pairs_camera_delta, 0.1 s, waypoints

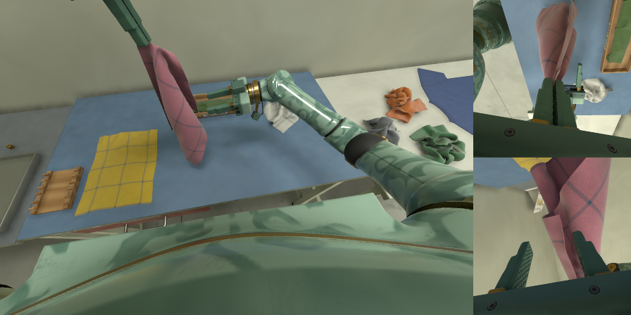R -81 -173 500, -97 17 15, 9 89 -46, 53. L -180 -227 298, 24 49 84, 14 -87 47, 2. Base. Camera 1471, 0 -47 -88

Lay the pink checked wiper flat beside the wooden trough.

R: position x=+0 y=+1 z=-1 rotation rx=-0.1 ry=+0.7 rz=-0.4 grip=-1 | L: position x=+0 y=+0 z=-1 rotation rx=+0.0 ry=+0.0 rz=+0.1 grip=-2 | base forward=+0 left=-1 turn_left=+0.0
